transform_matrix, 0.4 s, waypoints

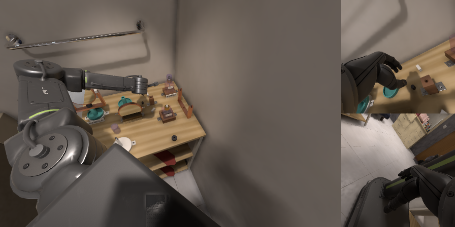R -6 -240 553, -3 13 -99, -93 35 7, 81, tips 13 -10 103, 18 89 104, 3 90 105, -11 90 102, -24 88 86. L 466 503 876, 21 15 -97, -38 -90 -22, 28, tips 13 -19 105, 20 -59 105, 5 -60 105, -9 -34 55, -18 -33 50. Base. Head 35 51. Camera 113 44 1362, 51 36 -78, 57 -82 0
right matrix: -0.356 -0.934 -0.030 -0.006 -0.928 0.350 0.128 -0.240 -0.109 0.073 -0.991 0.553; gripper: 0.081; thumb: 0.013 -0.010 0.103; index: 0.018 0.089 0.104; middle: 0.003 0.090 0.105; ring: -0.011 0.090 0.102; little: -0.024 0.088 0.086
left matrix: 0.900 -0.381 0.212 0.466 -0.416 -0.897 0.151 0.503 0.133 -0.224 -0.965 0.876; gripper: 0.028; thumb: 0.013 -0.019 0.105; index: 0.020 -0.059 0.105; middle: 0.005 -0.060 0.105; ring: -0.009 -0.034 0.055; little: -0.018 -0.033 0.050
base: 0.000 0.000 0.000
head: 0.611 0.898

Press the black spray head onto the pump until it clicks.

right matrix: -0.356 -0.934 -0.031 -0.006 -0.928 0.350 0.128 -0.240 -0.109 0.074 -0.991 0.553
left matrix: 0.982 -0.188 0.034 0.467 -0.189 -0.982 0.026 0.519 0.029 -0.032 -0.999 0.817; gripper: 0.029; ring: -0.009 -0.034 0.054; little: -0.017 -0.033 0.050
head: 0.609 0.898
